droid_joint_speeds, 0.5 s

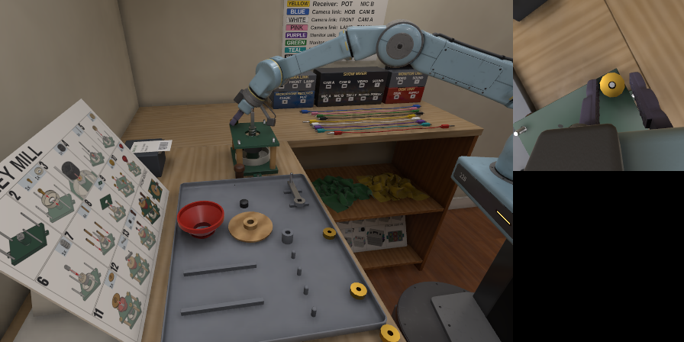R joints 12 66 -1 48 5 34 -27, 860 -162 119, 62 -4 -78, -7 -100 0, 36. Torso joints 581. Camera 710 713 451, 8 -86 -50, -100 -9 0

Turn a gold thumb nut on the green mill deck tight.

[0.32, 0.23, 0.64, -0.47, -0.22, 0.74, -1.37, 0.67, 0.000]
